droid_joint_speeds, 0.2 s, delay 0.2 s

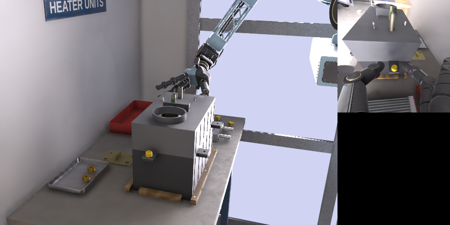R joints 60 70 35 103 22 48 -53, 611 -95 198, 9 86 -51, 100 -8 5, 48, tips 0 -37 176, 30 124 157, 0 34 178, -30 125 157. Torso joints 657. Base. Camera 276 1221 651, 28 -89 -35, -95 -30 2

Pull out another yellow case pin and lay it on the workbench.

[-0.04, 0.08, -0.01, -0.03, 0.00, -0.06, -0.02, 0.76, 0.000, 0.006, 0.000, 0.000, 0.000, 0.000, 0.000, -0.002, 0.000, 0.000, 0.000, 0.000, 0.000, 0.000, 0.000, 0.00]
